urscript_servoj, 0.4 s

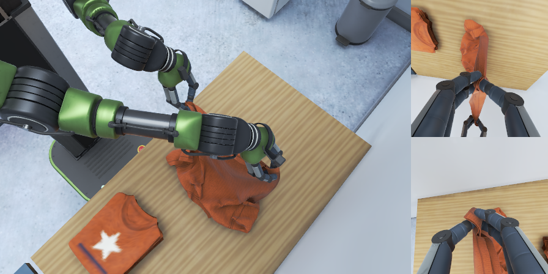R joints -34 47 41 25 -42 104, 738 211 317, 53 0 -85, -5 -100 -3, 0, tips 0 -7 145, 12 0 146, -12 3 146. L joints -12 -11 128 -40 -99 -82, 459 212 318, 42 -9 -90, 2 100 -9, 0, tips 0 3 145, 12 -5 147, -12 -8 148. Torso joints 816. Base. Camera 750 -46 1102, -23 26 -94, 74 67 1
servoj([-0.5951, 0.8283, 0.7171, 0.4345, -0.7377, 1.8173]) # right
rq_move(255) # right
set_thumb([0.000, -0.007, 0.145]) # right
set_index([0.012, 0.000, 0.146]) # right
set_middle([-0.012, 0.003, 0.146]) # right
servoj([-0.2145, -0.1929, 2.2407, -0.6959, -1.7287, -1.4286]) # left
rq_move(255) # left
set_thumb([0.000, 0.003, 0.145]) # left
set_index([0.012, -0.005, 0.147]) # left
set_middle([-0.012, -0.008, 0.148]) # left
set_torso([0.816])
set_base([0.000, 0.000, 0.0000])

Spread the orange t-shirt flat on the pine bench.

servoj([-0.5951, 0.8274, 0.7192, 0.4341, -0.7385, 1.8174]) # right
set_thumb([0.000, 0.025, 0.123]) # right
set_index([0.012, -0.026, 0.130]) # right
set_middle([-0.012, -0.023, 0.131]) # right
servoj([-0.2148, -0.1929, 2.2412, -0.6960, -1.7296, -1.4285]) # left
set_thumb([0.000, -0.029, 0.122]) # left
set_index([0.012, 0.022, 0.131]) # left
set_middle([-0.012, 0.022, 0.131]) # left
set_base([0.000, 0.000, -0.0001])
